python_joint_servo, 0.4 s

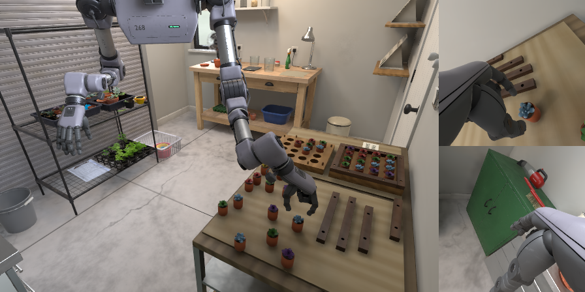R joints -41 8 139 2 -61 7, 259 -290 214, 0 0 -100, 100 0 0, 96, tips 15 -12 123, 26 105 124, 5 106 125, -16 106 122, -40 102 103. L joints 19 6 55 -32 -66 84, 516 429 87, 0 0 -100, -27 -96 0, 28, tips 15 -16 124, 23 -76 125, 5 -43 74, -11 -40 66, -27 -38 59. Torso joints 789. Base. Camera 1100 166 622, -88 4 -46, 5 100 -2
right.servo_j([-0.712, 0.146, 2.421, 0.031, -1.064, 0.125])
right.gripper.move(0.096)
right.move_thumb(0.015, -0.012, 0.123)
right.move_index(0.026, 0.105, 0.124)
right.move_middle(0.005, 0.106, 0.125)
right.move_ring(-0.016, 0.106, 0.122)
right.move_little(-0.040, 0.102, 0.103)
left.servo_j([0.328, 0.109, 0.964, -0.565, -1.155, 1.470])
left.gripper.move(0.028)
left.move_thumb(0.015, -0.016, 0.124)
left.move_index(0.023, -0.076, 0.125)
left.move_middle(0.005, -0.043, 0.074)
left.move_ring(-0.011, -0.040, 0.066)
left.move_little(-0.027, -0.038, 0.059)
torso.move(0.789)
base.move(0.000, 0.000, 0.000)

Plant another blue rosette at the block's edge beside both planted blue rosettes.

left.servo_j([0.389, 0.104, 0.734, -0.620, -1.013, 1.587])
left.gripper.move(0.018)
left.move_thumb(0.015, -0.026, 0.124)
left.move_index(0.022, -0.068, 0.125)
left.move_ring(-0.012, -0.040, 0.065)
